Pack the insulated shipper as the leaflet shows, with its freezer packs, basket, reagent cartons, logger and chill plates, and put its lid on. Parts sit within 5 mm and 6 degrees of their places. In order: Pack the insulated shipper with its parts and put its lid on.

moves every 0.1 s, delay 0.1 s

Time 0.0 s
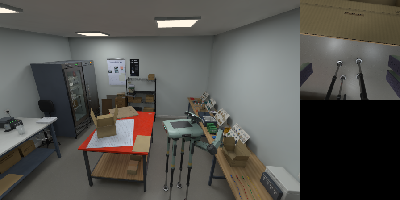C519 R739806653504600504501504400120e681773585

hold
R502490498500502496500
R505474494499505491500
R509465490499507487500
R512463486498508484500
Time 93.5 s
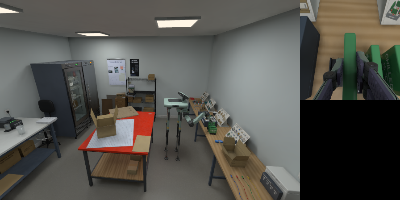C519 R794813837558581494490500401022e689803803

R511462533
R513467540
R515475545500500499500
R516482547e537476513
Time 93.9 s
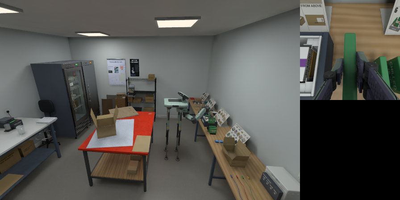C519 R799798852558581494489500401022e703788807

R516486547
R516488548500500499500
R512491538
R509493528
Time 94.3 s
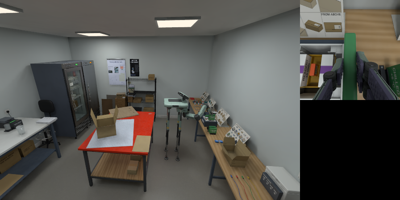C519 R806792873558581494489500401022e718778814

R504496514
hold
hold
hold
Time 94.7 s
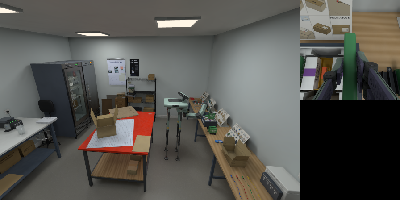C519 R807791878559581494489500401022e720777816

R500510502
R500520503500500499500
R500523502
R500521500
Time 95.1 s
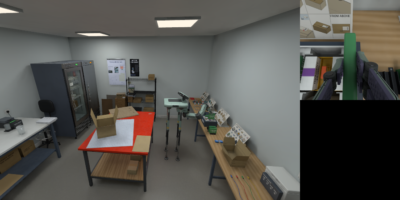C519 R807797879559580494489500401022e720780815

R499516500
R499511500
R500507499
R500506498
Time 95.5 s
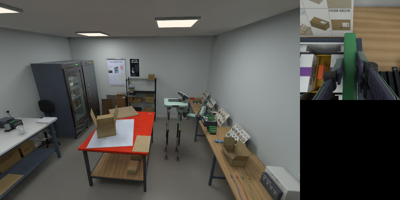C519 R807803879559580494489500401022e719783814

R499507498
R499509500
R500515501
R500522501
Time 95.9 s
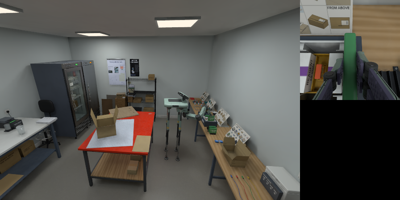C519 R807807878559580494489500401022e719785813

R500528500
R499530500e500519496
R499529500
R500524500
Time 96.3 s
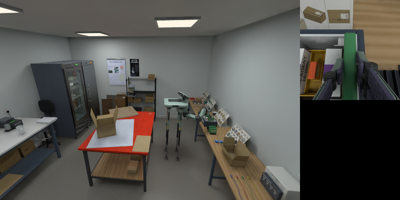C519 R807820879559580494489500401022e719792811

R499517500
R499509500
R499503500
hold
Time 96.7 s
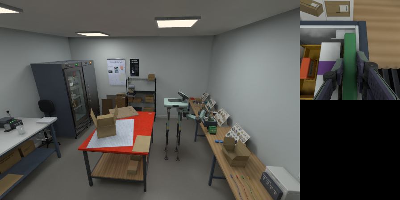C519 R807827878559580494489500401022e718795811

R500500500
hold
R500501500500499500510
hold
R500500500
